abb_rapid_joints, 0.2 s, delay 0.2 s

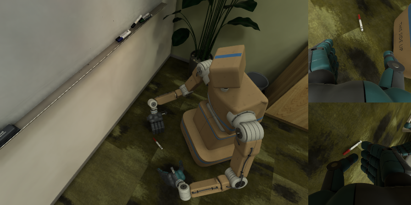R joints 27 19 90 56 -86 -83, 506 -142 161, -3 62 -78, 3 78 62, 7, tips 0 -18 180, 43 15 183, 14 15 183, -14 15 183, -43 15 183. L joints 24 30 87 72 -80 14, 500 209 169, 2 -69 -72, -97 -20 17, 156, tips 0 93 180, 43 -90 184, 14 -90 184, -14 -90 184, -43 -90 184. Torso joints 15. Camera 718 432 1478, -16 -55 -82, -96 27 1
T_ROB_R: MoveAbsJ [27.4,19.3,89.6,56.0,-85.5,-83.3], vmax, fine, tool0;
T_ROB_R: g_MoveTo 7.3;
T_ROB_R: Set_thumb [0.0,-17.9,180.1];
T_ROB_R: Set_index [42.7,15.2,183.4];
T_ROB_R: Set_middle [14.2,15.2,183.4];
T_ROB_R: Set_ring [-14.2,15.2,183.4];
T_ROB_R: Set_little [-42.7,15.2,183.4];
T_ROB_L: MoveAbsJ [23.8,30.1,86.8,72.3,-79.9,13.8], vmax, fine, tool0;
T_ROB_L: g_MoveTo 156.4;
T_ROB_L: Set_thumb [0.0,93.2,180.5];
T_ROB_L: Set_index [42.7,-90.5,183.8];
T_ROB_L: Set_middle [14.2,-90.5,183.8];
T_ROB_L: Set_ring [-14.2,-90.5,183.8];
T_ROB_L: Set_little [-42.7,-90.5,183.8];
Set_torso [15.3];

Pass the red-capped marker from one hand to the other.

T_ROB_R: MoveAbsJ [26.9,14.4,91.7,44.1,-84.7,-70.6], vmax, fine, tool0;
T_ROB_R: g_MoveTo 14.2;
T_ROB_R: Set_thumb [0.0,-20.9,180.1];
T_ROB_R: Set_index [42.7,18.2,183.4];
T_ROB_R: Set_middle [14.2,18.2,183.4];
T_ROB_R: Set_ring [-14.2,18.2,183.4];
T_ROB_R: Set_little [-42.7,18.2,183.4];
T_ROB_L: MoveAbsJ [23.8,30.1,86.8,72.3,-79.9,13.7], vmax, fine, tool0;
T_ROB_L: Set_thumb [0.0,93.4,181.0];
T_ROB_L: Set_index [42.7,-90.6,184.1];
T_ROB_L: Set_middle [14.2,-90.6,184.1];
T_ROB_L: Set_ring [-14.2,-90.6,184.1];
T_ROB_L: Set_little [-42.7,-90.6,184.1];
